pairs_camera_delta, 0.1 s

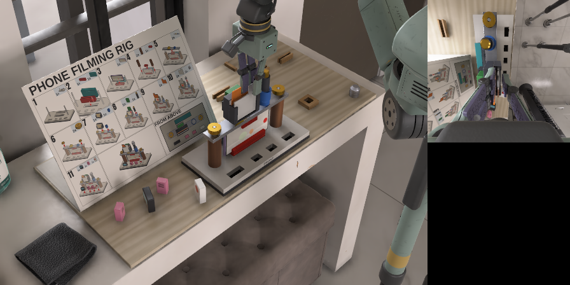R 86 -127 1334, 1 74 67, 68 49 -55, 13. Base. Camera 1039, 0 -74 -68

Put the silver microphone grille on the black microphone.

position x=+0 y=-1 z=+0 rotation rx=-0.1 ry=+0.1 rz=+0.0 | base forward=+0 left=+0 turn_left=+0.0
